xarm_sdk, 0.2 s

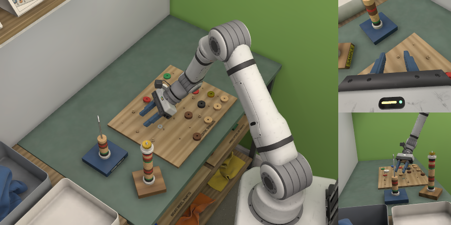R 540 -301 892, 67 38 -64, 50 -87 1, 43. Base. Camera 242 740 2175, 13 -64 -76, -98 -20 0
arm.set_servo_cartesian([539.8, -300.9, 892.4, 179.4, -50.3, 30.2])
arm.set_gripper_position(333)
base.move(0.0, 0.0, 0.0)

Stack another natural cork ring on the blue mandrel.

arm.set_servo_cartesian([509.9, -344.5, 877.2, 179.7, -49.8, 28.0])
